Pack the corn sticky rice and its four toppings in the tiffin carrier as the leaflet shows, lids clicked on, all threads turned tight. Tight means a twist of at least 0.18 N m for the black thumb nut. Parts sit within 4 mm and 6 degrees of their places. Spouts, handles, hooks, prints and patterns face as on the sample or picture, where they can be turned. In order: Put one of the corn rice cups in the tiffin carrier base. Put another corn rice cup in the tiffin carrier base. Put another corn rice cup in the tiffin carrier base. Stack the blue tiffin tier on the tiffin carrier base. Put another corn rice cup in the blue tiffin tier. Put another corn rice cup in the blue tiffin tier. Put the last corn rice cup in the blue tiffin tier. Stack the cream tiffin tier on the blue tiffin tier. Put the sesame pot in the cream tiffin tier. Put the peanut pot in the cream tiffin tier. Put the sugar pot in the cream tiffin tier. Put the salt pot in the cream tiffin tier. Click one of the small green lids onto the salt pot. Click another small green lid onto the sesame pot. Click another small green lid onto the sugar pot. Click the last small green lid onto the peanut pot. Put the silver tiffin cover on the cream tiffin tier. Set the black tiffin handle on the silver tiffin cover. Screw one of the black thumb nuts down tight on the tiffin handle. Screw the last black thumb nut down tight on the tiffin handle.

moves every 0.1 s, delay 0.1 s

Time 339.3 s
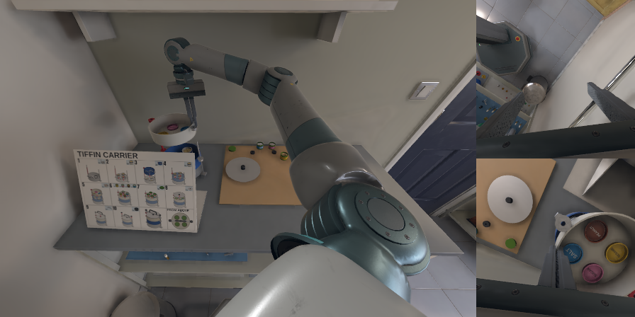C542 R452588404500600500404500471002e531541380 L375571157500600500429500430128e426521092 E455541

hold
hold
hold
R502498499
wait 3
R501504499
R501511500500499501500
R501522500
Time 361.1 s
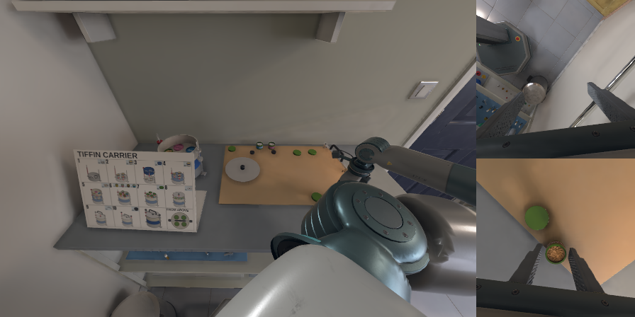C542 R604646347500600500579500561053e645566274 L374571158500600500429500430128e425521092 E455541

hold
hold
hold
hold
R500493500500500500497
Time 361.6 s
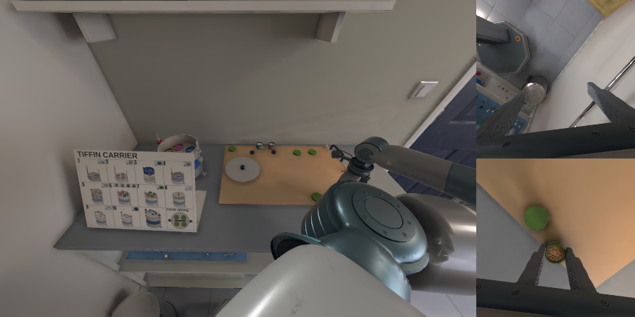C542 R604646347500600500579500561039e645566274 L374571158500600500429500430128e424521092 E455541

R499484500e500495500
R498468500e501490498
R495454502e501487502
R488443505e501481511
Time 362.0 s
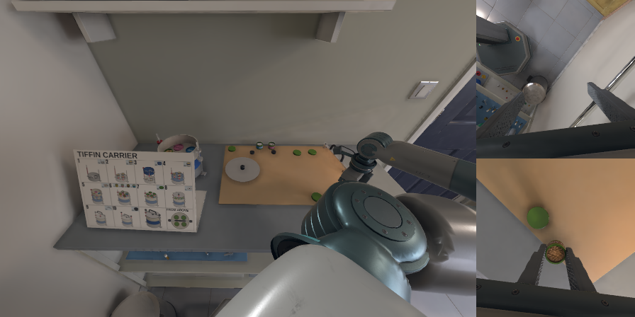C542 R604639347500600500579500561039e645565274 L374571158500600500429500430128e424521092 E455541

R477440509e501480522
R463446514e498482540
R450456519e496485554
R441468524e491488568
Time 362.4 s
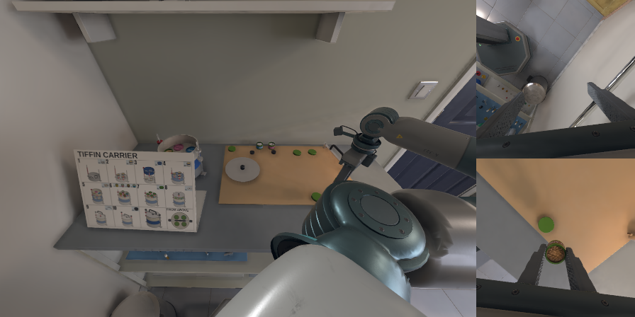C542 R596621351500600501580499561039e645559280 L374571158500600500429500430128e424521093 E455541

R436478525e486492575
R433483526e479493577
R432486526e475496579
R432486526e469496578
